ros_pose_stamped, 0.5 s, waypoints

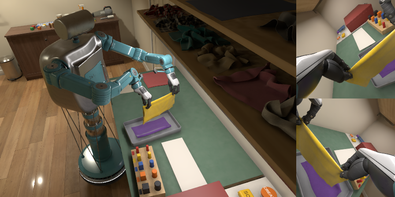R 485 -39 197, 1 0 -100, 90 -43 1, 0, tips 12 36 125, 21 50 125, 5 52 126. L 611 137 197, 0 0 -100, -79 61 0, 0, tips 16 -34 125, 22 -50 126, 4 -49 125. Base. Camera 872 -992 1033, -29 74 -60, 94 32 -6
right_pose: {position: {x: 0.4854, y: -0.0391, z: 0.1971}, orientation: {x: 0.846, y: 0.534, z: 0.004, w: 0.002}}
right_gripper: {position: 0.0003}
right_thumb: {thumb_x: 0.0119, thumb_y: 0.0356, thumb_z: 0.1253}
right_index: {index_x: 0.0205, index_y: 0.0500, index_z: 0.1255}
right_middle: {middle_x: 0.0052, middle_y: 0.0520, middle_z: 0.1257}
left_pose: {position: {x: 0.6113, y: 0.1369, z: 0.1973}, orientation: {x: 0.441, y: -0.897, z: -0.001, w: 0.001}}
left_gripper: {position: 0.0000}
left_thumb: {thumb_x: 0.0165, thumb_y: -0.0345, thumb_z: 0.1252}
left_index: {index_x: 0.0221, index_y: -0.0500, index_z: 0.1256}
left_middle: {middle_x: 0.0044, middle_y: -0.0487, middle_z: 0.1246}
base: {forward: 0.0000, left: 0.0000, turn_left: 0.000}

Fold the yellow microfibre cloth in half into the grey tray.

right_pose: {position: {x: 0.4848, y: -0.0396, z: 0.1974}, orientation: {x: 0.846, y: 0.534, z: 0.004, w: 0.002}}
right_gripper: {position: 0.0000}
right_thumb: {thumb_x: 0.0187, thumb_y: 0.0672, thumb_z: 0.1117}
right_index: {index_x: 0.0192, index_y: 0.0307, index_z: 0.1168}
right_middle: {middle_x: 0.0049, middle_y: 0.0430, middle_z: 0.1207}
left_pose: {position: {x: 0.6109, y: 0.1369, z: 0.1979}, orientation: {x: 0.441, y: -0.898, z: 0.000, w: 0.000}}
left_thumb: {thumb_x: 0.0179, thumb_y: -0.0649, thumb_z: 0.1125}
left_index: {index_x: 0.0185, index_y: -0.0301, index_z: 0.1165}
left_middle: {middle_x: 0.0053, middle_y: -0.0421, middle_z: 0.1206}
base: {forward: -0.0021, left: 0.0002, turn_left: -0.202}
